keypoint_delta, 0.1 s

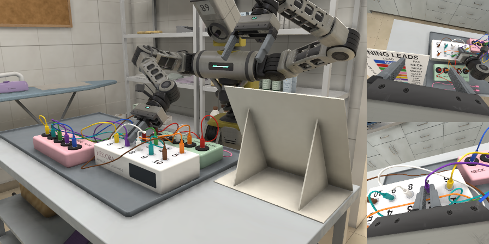R -167 288 910, -57 57 -60, -73 0 69, 11. L 157 49 863, -48 79 -39, -64 0 77, 110. Base. Camera 388, 0 26 97, 100 2 0

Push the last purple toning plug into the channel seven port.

R499501500513502490491502510 L500500499 B500500500
